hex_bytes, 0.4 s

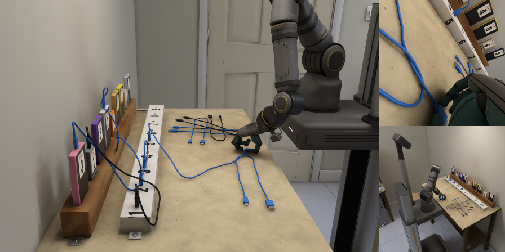R 178 425 992, 6 96 26, -90 -6 43, 6, tips 15 26 89, 15 53 91, 6 36 60. Base. Camera 1243, 0 33 95, 100 -1 0

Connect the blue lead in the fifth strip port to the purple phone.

8098067F7800800800FFF8048487E980F7C47E78008027D0800800800
